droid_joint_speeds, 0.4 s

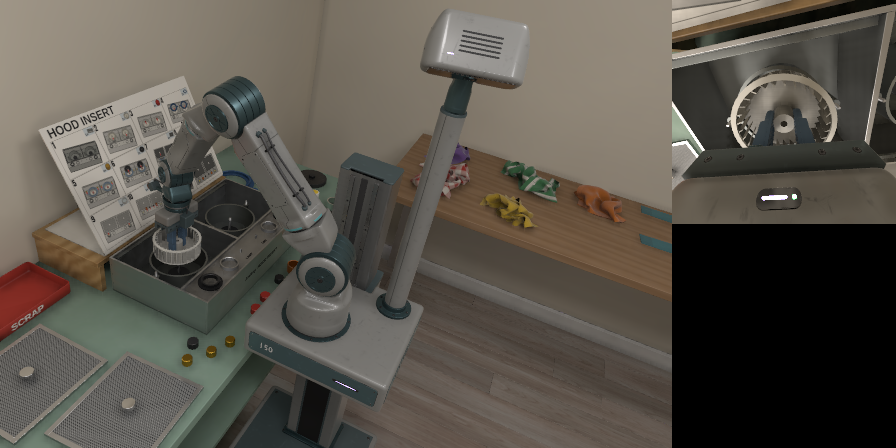R joints 78 33 -24 115 23 36 -22, 0 -450 954, 0 0 -100, -100 9 0, 25. Torso joints 591. Base. Camera 891 272 1834, -79 -26 -56, -40 90 16

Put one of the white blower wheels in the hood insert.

[-0.03, -0.04, 0.00, 0.07, 0.00, -0.04, 0.02, 1.00, 0.000, 0.000, 0.000, 0.000]
